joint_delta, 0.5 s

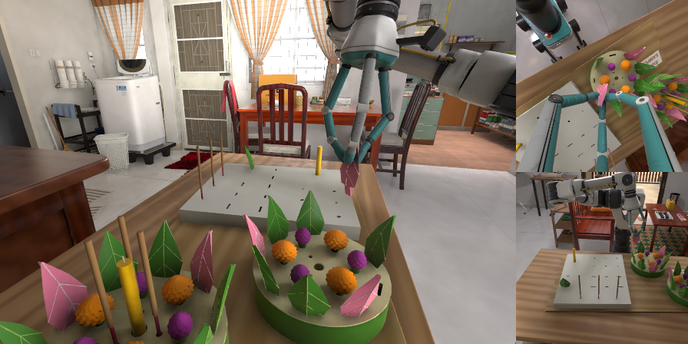R joints 121 34 -80 113 -71 88 -127, 442 20 980, 9 23 -97, 86 47 19, 3, tips 0 -12 198, 5 4 197, -4 3 197. Torso joints 186. Camera 490 442 1105, 22 -91 -35, -97 -23 0

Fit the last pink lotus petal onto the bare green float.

R412520500593384443231535t500534485i482471486m518477487 T501
